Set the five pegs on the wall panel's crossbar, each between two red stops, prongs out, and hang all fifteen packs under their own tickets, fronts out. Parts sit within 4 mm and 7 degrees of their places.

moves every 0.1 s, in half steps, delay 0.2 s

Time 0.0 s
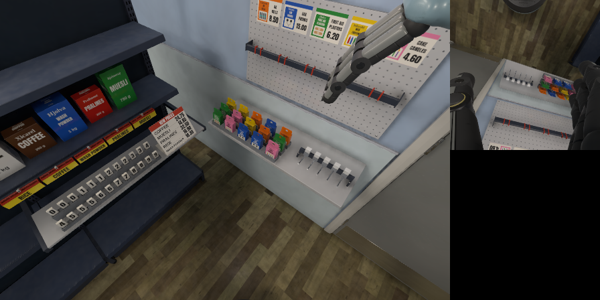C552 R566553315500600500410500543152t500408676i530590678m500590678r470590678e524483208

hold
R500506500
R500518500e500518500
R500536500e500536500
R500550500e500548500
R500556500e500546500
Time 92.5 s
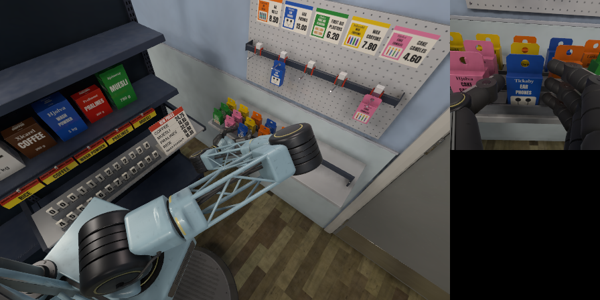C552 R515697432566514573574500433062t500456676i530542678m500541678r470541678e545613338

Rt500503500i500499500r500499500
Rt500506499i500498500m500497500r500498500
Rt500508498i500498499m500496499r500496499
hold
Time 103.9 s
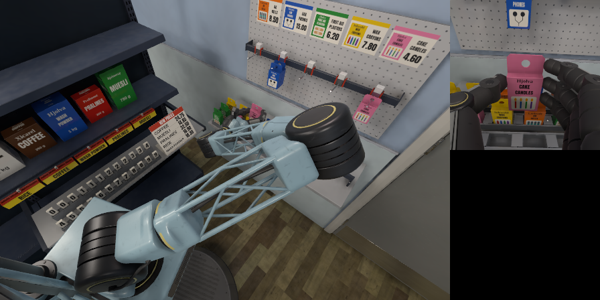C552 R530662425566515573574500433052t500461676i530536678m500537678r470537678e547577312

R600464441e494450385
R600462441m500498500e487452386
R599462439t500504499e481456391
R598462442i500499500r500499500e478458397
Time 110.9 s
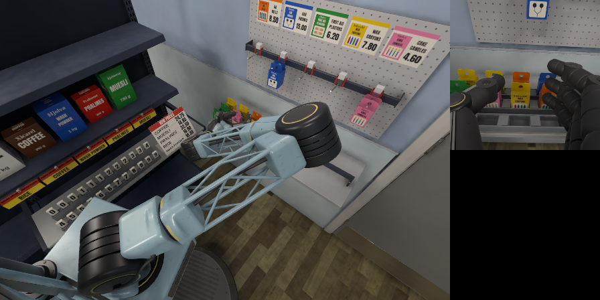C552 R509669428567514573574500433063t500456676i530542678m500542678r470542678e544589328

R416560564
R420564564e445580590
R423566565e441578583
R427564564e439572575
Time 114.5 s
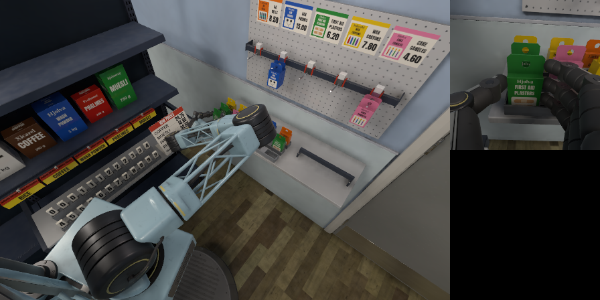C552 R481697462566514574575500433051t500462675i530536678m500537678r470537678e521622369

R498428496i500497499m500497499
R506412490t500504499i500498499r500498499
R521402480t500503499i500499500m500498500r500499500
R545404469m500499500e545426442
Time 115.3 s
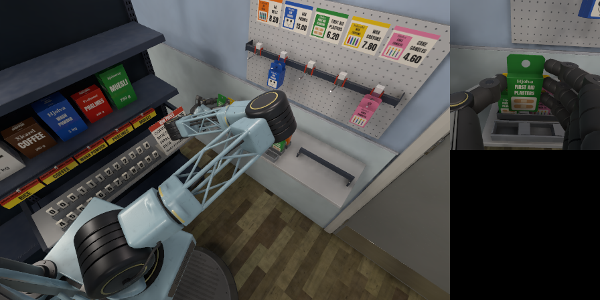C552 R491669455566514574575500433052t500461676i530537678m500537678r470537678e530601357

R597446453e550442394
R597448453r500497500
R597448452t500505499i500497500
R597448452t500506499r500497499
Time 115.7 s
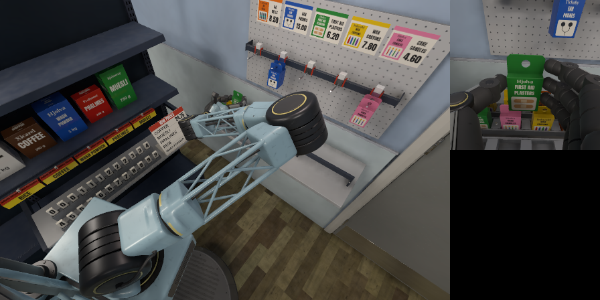C552 R510658445566514574575500433052t500461676i530537678m500537678r470537678e540588336

R597446452m500497500
R597446453e517448382
R597446453t500505499
R597448452
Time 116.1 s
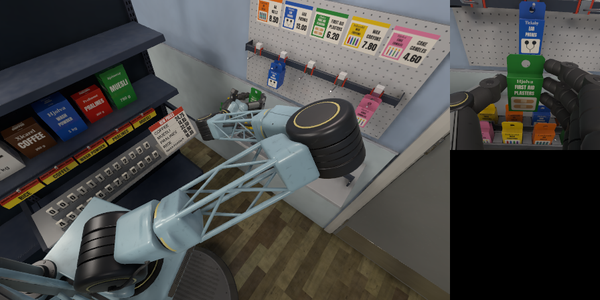C552 R529647435566514574575500433052t500461676i530536678m500537678r470537678e545575314

R597446452r500498500
R593452458
R586458470
R569468490i500498500e495486449
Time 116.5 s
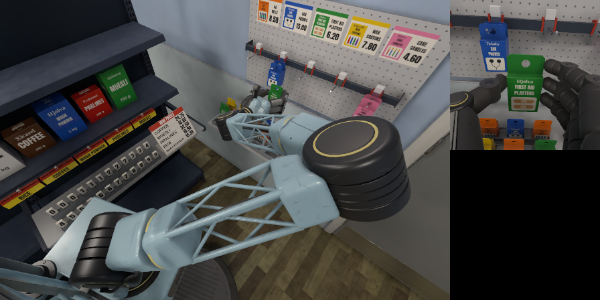C552 R549637426566514574575500433052t500461676i530536678m500537678r470537678e546565291

R549480509t500504500
R530490516
hold
R502498504502502499500t500504499
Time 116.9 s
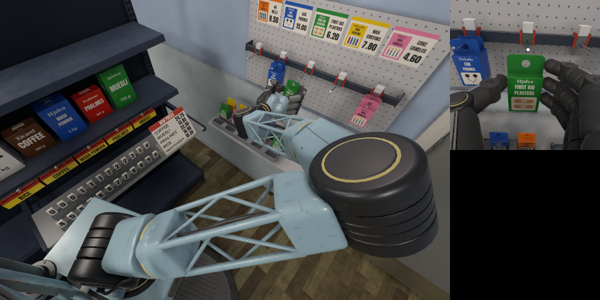C552 R562631424566514574575500433052t500461676i530537678m500537678r470537678e544561279

Rt500503499m500498499
Ri500499500r500499500
R501498502
R509494509m500498500
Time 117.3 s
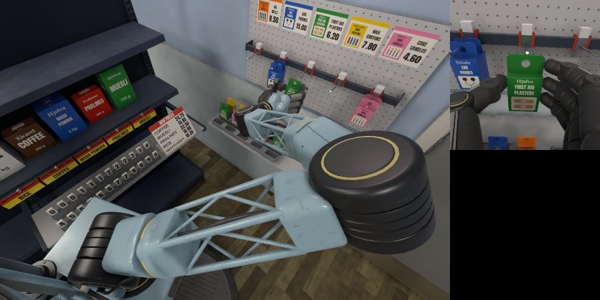C552 R562631425566514573574500433052t500461676i530536678m500537678r470537678e544561280

R521492519502500499500t500505499i500498499r500498500
R524494521i500497499
R521498521502502499500m500497499r500497499
R516502519
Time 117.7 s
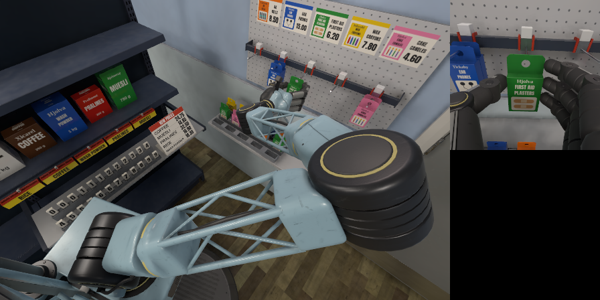C552 R565630427567513573574500433052t500461676i530537678m500537678r470537678e545562281

R517506521
R525506528m500497500r500498500
R531504536
R538502544t500506499r500497500
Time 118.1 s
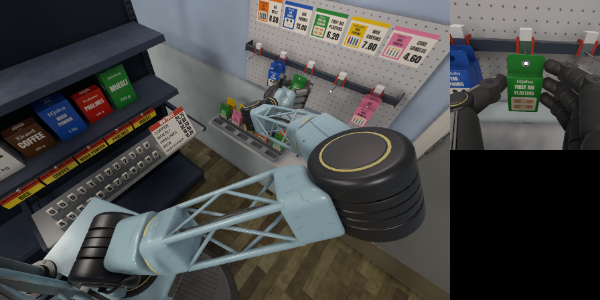C552 R569631431567512573574501432052t500461676i530536678m500537678r470537678e546564284

R539502546
R530506532t500505499
R515510517t500504500i500498500m500498500r500498500
R504508504t500501500i500499500m500499500r500499500
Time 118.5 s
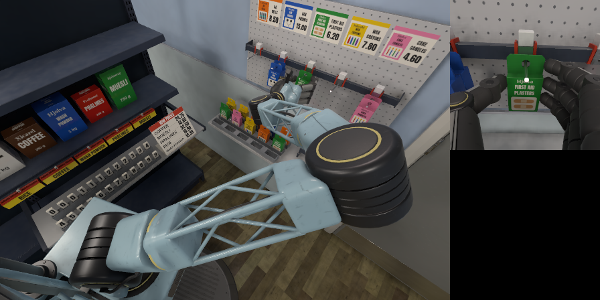C552 R577631440567512573573501432052t500461676i530536678m500537678r470537678e547567289

Rt500499500i500501500m500501500r500501500
hold
Rt500499500i500501500m500501500r500501500
Rt500499500i500502500m500502500r500501500
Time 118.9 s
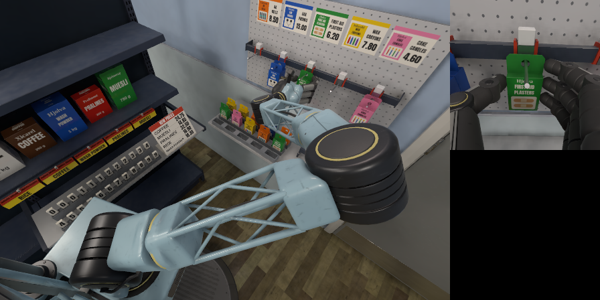C552 R578632441567512573574501432054t500460676i530537678m500537678r470537678e548569291

Rt500497500i500504500m500503500r500503500
Rt500495500i500504500m500504500r500504500
Rt500497500
Ri500502500
hold
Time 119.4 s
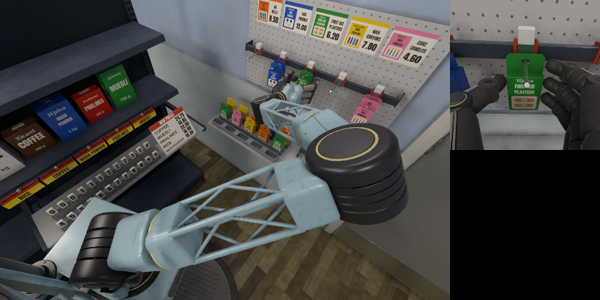C552 R578633441567512573574501432059t500458676i530540678m500540678r470540678e548569291

hold
R489500487e501500488
R475500472e500494478
R457498450e496486466
R442498437e494478461
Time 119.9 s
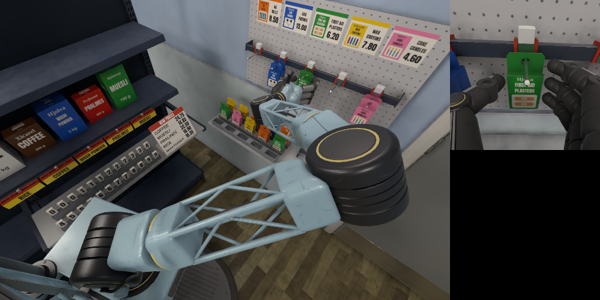C552 R577633440567513573574501432062t500456676i530542678m500542678r470542678e548569290

R437504429
R437510429
R448532437
R459556449
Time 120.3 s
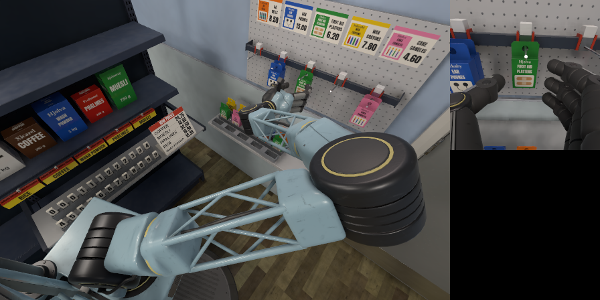C552 R565633427567512573574501432062t500456676i530542678m500542678r470542678e546565283

R468582458
R471598461498498501500e534570501
R471602461e535580503
R476602461e532582506
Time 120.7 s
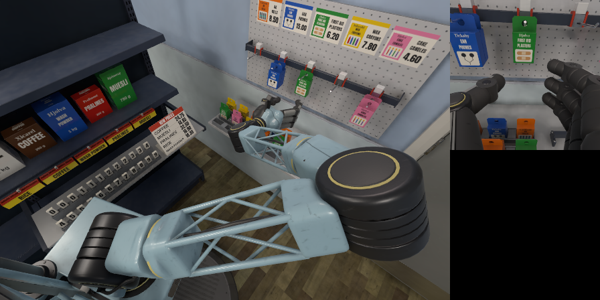C552 R557645417567512573574501432062t500456676i530542678m500542678r470542678e549569280

R477604467e530584512
R481606471498500501500e527588513
R487610478
R492610484
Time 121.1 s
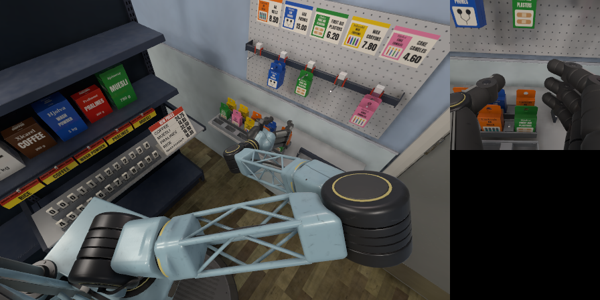C552 R552666410566513574574500433062t500456676i530542678m500542678r470542678e555585281

R496606491
R499596494
R501572497
R502546499
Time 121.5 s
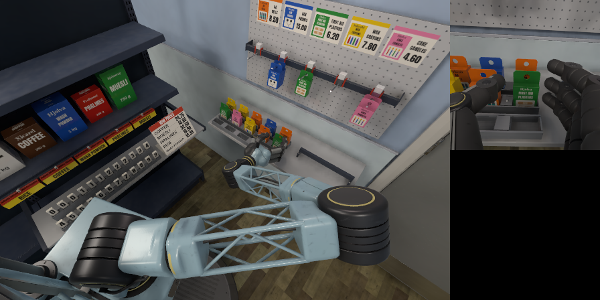C552 R550687407566514574574500433062t500456676i530542678m500542678r470542678e559604285

R500522500
R500508500
hold
hold
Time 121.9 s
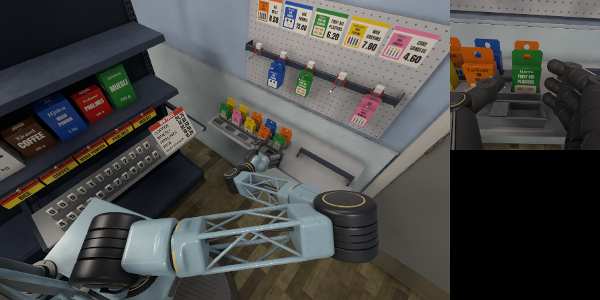C552 R551696407566514573574500433062t500456676i530542678m500542678r470542678e561613287

hold
R509504509
R519506515
R527506522e501504502
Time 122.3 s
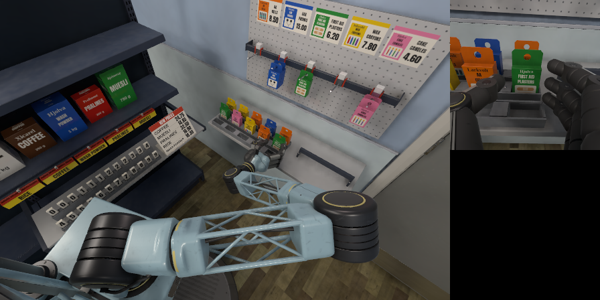C552 R551696407566514573574500433062t500456676i530542678m500542678r470542678e560612287

R525504523e501504502
R520502521
R515502517
R509498509
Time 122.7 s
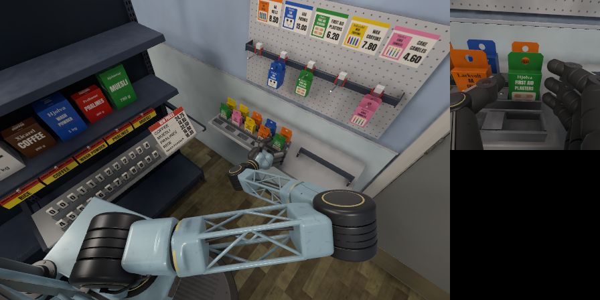C552 R556697411566514573574500433062t500456676i530542678m500542678r470542678e561613288

R504500503
hold
Rt500502500i500498500m500498500r500498500
Rt500505500i500495500m500495500r500495500
hold
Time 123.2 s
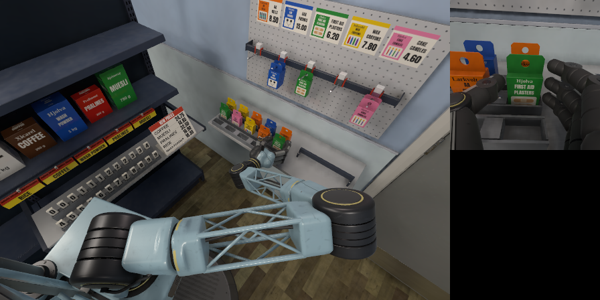C552 R557697413566514573574500433062t500456676i530542678m500542678r470542678e560613289

R501500502t500501500i500499500m500499500r500499500
Rt500505499i500498499m500497499r500498499
Rt500508498i500497499m500496499r500496499
Rt500509498i500496499m500495499
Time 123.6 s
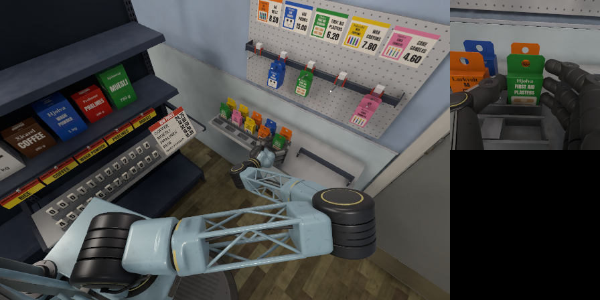C552 R558697413566514573574500433055t500460676i530538678m500538678r470538678e560613289

Rr500496500
Ri500496500m500495499r500495500
hold
hold
R500482500t500506499i500497500r500496499
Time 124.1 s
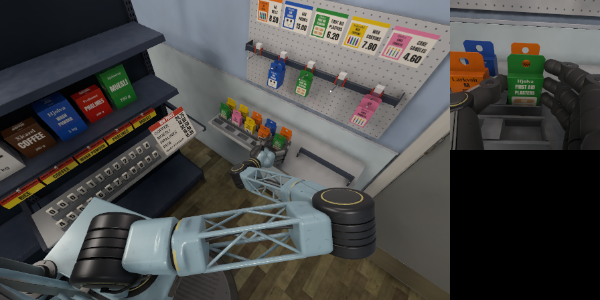C552 R558697413566514573574500433051t500462675i530536678m500537678r470537678e560613289

R499462498t500505499
R498438496i500498500m500496500
R496426497r500497500
R495408498t500505500
R496396500t500504500
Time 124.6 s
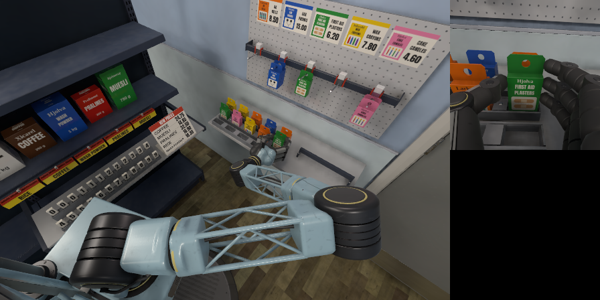C552 R557691412566514573574500433051t500462675i530536678m500537678r470537678e560608287

R498388505m500497499r500497499e480408474
R500388513r500498499
R505388520t500503500i500499500
R505388524m500498500r500499500
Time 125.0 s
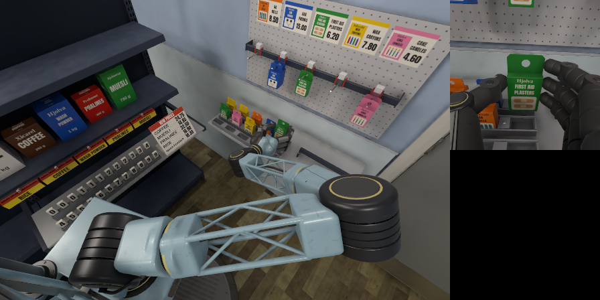C552 R556671413566514573574500433052t500461676i530536678m500537678r470537678e557590283

R504388525
R504390527
R510404529t500503499e467434488
R517422529e474452493
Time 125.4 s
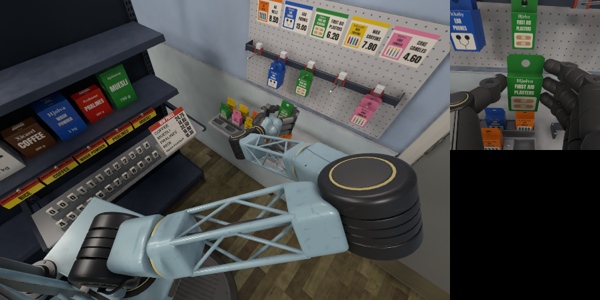C552 R558649417566514573574500433052t500461676i530536678m500537678r470537678e550572281

R521452529i500500499m500498500
R521474528
R513492518i500499500
Rt500504499m500497499
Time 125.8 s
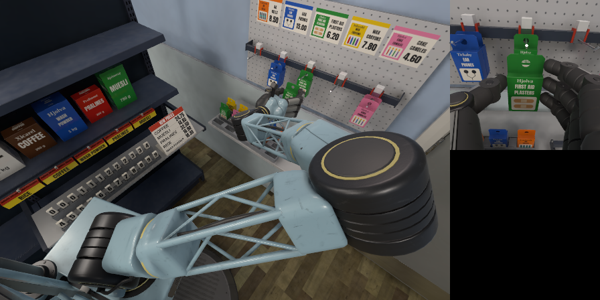C552 R561633423566514573574500433052t500461676i530536678m500537678r470537678e544560280

Rr500497499
R500500500t500505499i500498500m500496499
hold
R507498505502500499500t500504500
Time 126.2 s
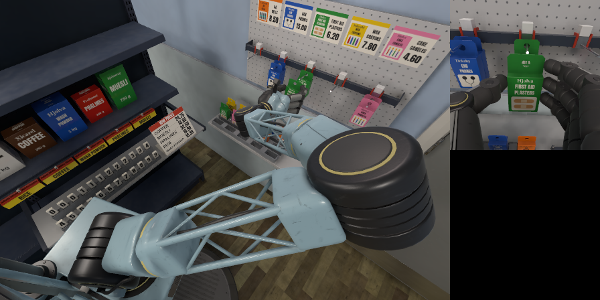C552 R562632425566514573574500433052t500461676i530536678m500537678r470537678e544560281

R515494513504502496500
R521492521504504494500
R520496521m500497499r500498500
R517498521t500503499
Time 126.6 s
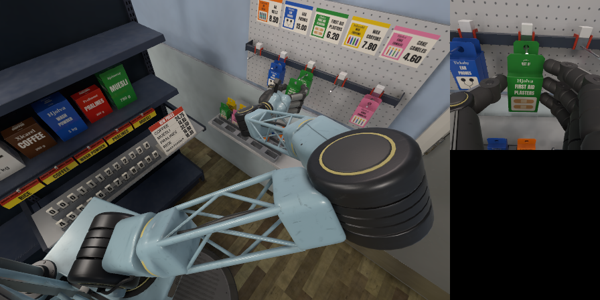C552 R564631426567512573574500433052t500461676i530536678m500537678r470537678e545561282

R518504518502500499500i500499500m500498500r500499500
R522506522
R527506531
R524504530m500497499r500498500
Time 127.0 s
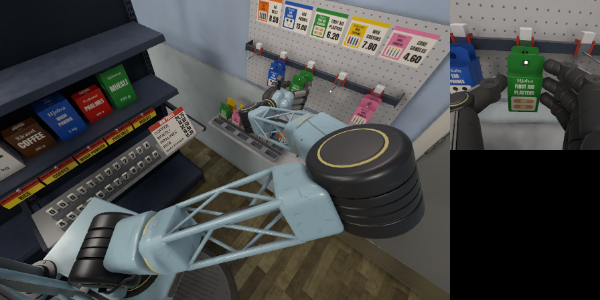C552 R568631430568510572573499432052t500461676i530536678m500537678r470537678e545563285

R518508522
R510508511t500502500m500498500r500499500
Rt500501500i500501500m500500501r500500499
R500502500t500499500m500501500r500501500
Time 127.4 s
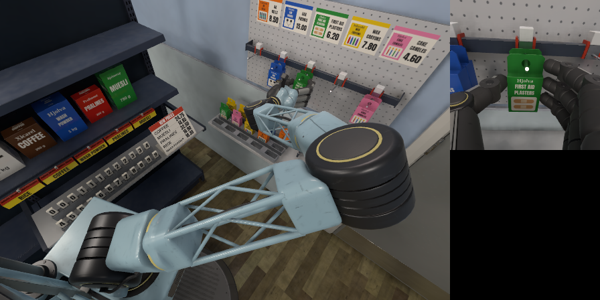C552 R573632436568510573573499432052t500461676i530536678m500537678r470537678e547566289

R500502500m500501500r500501500
Rt500499500i500501500m500502500r500501500
Rt500498500i500502500m500502500r500502500
Rt500495500i500505500m500504500r500504500
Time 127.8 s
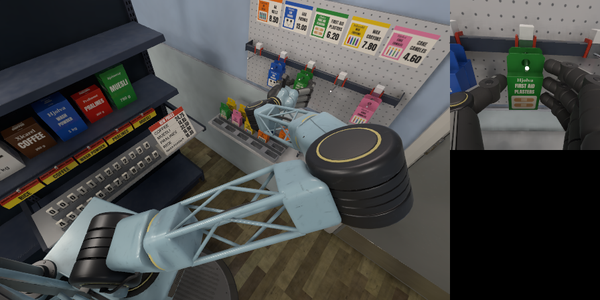C552 R573633436568510573573499432054t500460676i530536678m500538679r470538678e547567289

Rt500496500i500504500
Ri500504500r500502500
hold
hold
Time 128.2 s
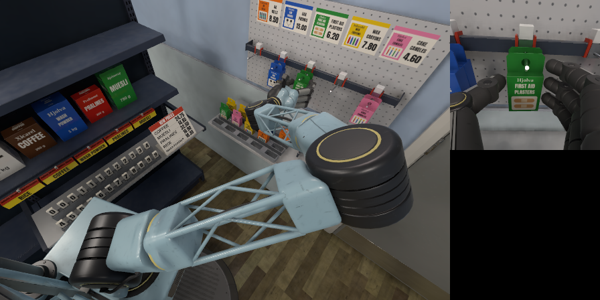C552 R573633436568510573573499432061t500457676i530540678m500541679r470541678e547567289

hold
R488500486
R473500469e497492481
R453498445e495486469
R441502436e494484465
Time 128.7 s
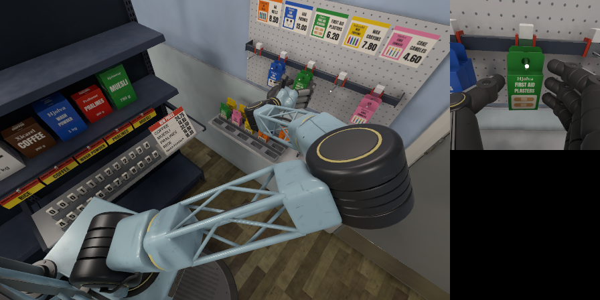C552 R572633435568510573573499432062t500456676i530542678m500542679r470542678e547567289

R436522443e499496480
R438546457498500501500e509518500
R440572474
R438590484499500503500
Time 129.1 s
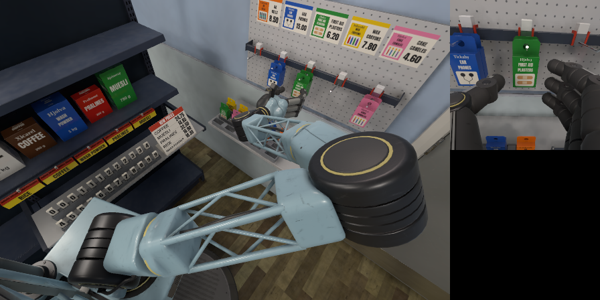C552 R560636423568510573573500432062t500456676i530542678m500542679r470542678e546564283

R436602489499498503500
R437604491497498504500
R445606492497498504500e526590552
R448608495
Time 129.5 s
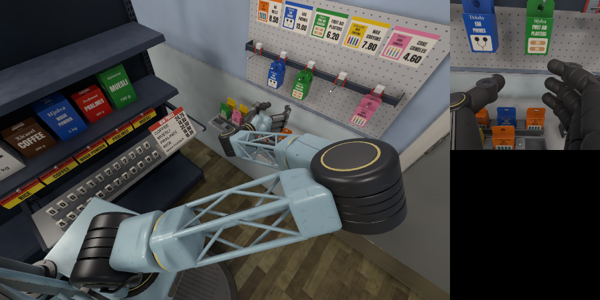C552 R548653420567512573574500432062t500456676i530542678m500542679r470542678e551575289

R457612499
R462612505
R471610510498500501500
R479604511e503594546
